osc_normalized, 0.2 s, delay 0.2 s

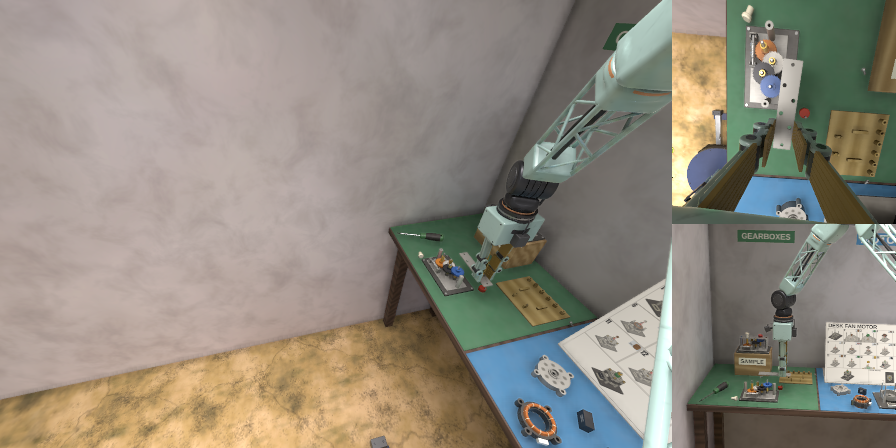R 776 142 941, -1 -2 -100, 66 -75 1, 30. Camera 52 255 1598, 66 41 -63, 53 -85 0

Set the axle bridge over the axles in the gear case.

[0.035, 0.134, -0.068, 0.004, -0.008, 0.029, 0.81]
